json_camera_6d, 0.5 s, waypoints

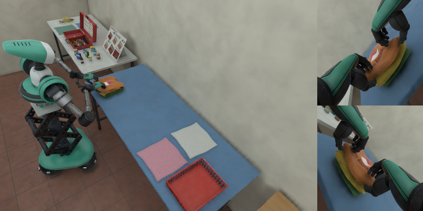R -548 -152 1943, 27 44 86, 36 -87 34, 33, tips 15 23 124, 21 71 125, 4 71 125, -12 70 121, -27 72 110. L -632 -228 2013, 27 44 86, -92 39 8, 33, tips 15 -22 124, 21 -71 125, 4 -71 125, -12 -70 122, -28 -72 109. Base. Camera 1395, 7 -71 -70
{"right": {"position": [-0.548, -0.152, 1.943], "rotation": [-0.892, -0.222, 0.393, 0.364, -0.868, 0.337], "gripper": 0.033, "thumb": [0.015, 0.023, 0.124], "index": [0.021, 0.071, 0.125], "middle": [0.004, 0.071, 0.125], "ring": [-0.012, 0.070, 0.121], "little": [-0.027, 0.072, 0.110]}, "left": {"position": [-0.632, -0.228, 2.013], "rotation": [0.293, 0.808, -0.511, -0.918, 0.386, 0.085], "gripper": 0.033, "thumb": [0.015, -0.022, 0.124], "index": [0.021, -0.071, 0.125], "middle": [0.004, -0.071, 0.125], "ring": [-0.012, -0.070, 0.122], "little": [-0.028, -0.072, 0.109]}, "base": [0.000, 0.000, 0.000]}

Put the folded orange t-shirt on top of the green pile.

{"right": {"position": [-0.553, -0.152, 1.935], "rotation": [-0.900, -0.235, 0.368, 0.381, -0.835, 0.398], "gripper": 0.031, "thumb": [0.015, 0.024, 0.124], "index": [0.021, 0.071, 0.125], "middle": [0.004, 0.071, 0.125], "ring": [-0.012, 0.070, 0.121], "little": [-0.027, 0.073, 0.109]}, "left": {"position": [-0.637, -0.229, 2.006], "rotation": [0.284, 0.793, -0.539, -0.935, 0.354, 0.027], "gripper": 0.032, "thumb": [0.015, -0.023, 0.124], "index": [0.021, -0.071, 0.125], "middle": [0.004, -0.071, 0.125], "ring": [-0.012, -0.071, 0.122], "little": [-0.028, -0.072, 0.109]}, "base": [0.000, 0.000, 0.000]}
